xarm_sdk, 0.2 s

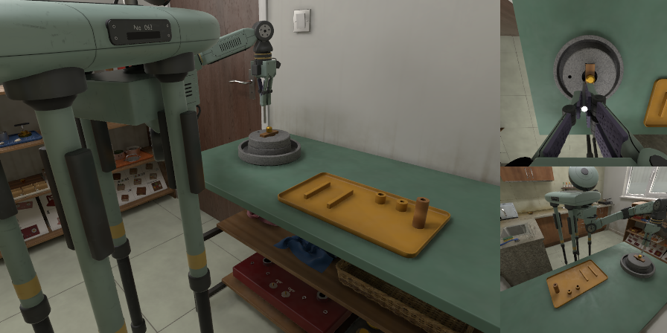R 733 -11 217, -1 -1 -100, -31 -95 1, 6. Base. Camera -388 -573 474, 80 45 -39, 48 -88 -4
arm.set_servo_cartesian([733.1, -11.4, 216.8, 179.4, 0.2, -18.4])
arm.set_gripper_position(41)
base.move(0.0, 0.0, 0.0)

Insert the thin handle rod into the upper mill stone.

arm.set_servo_cartesian([747.7, 18.9, 201.7, 179.9, 0.0, -18.4])
arm.set_gripper_position(2)
base.move(0.1, -0.1, 0.0)
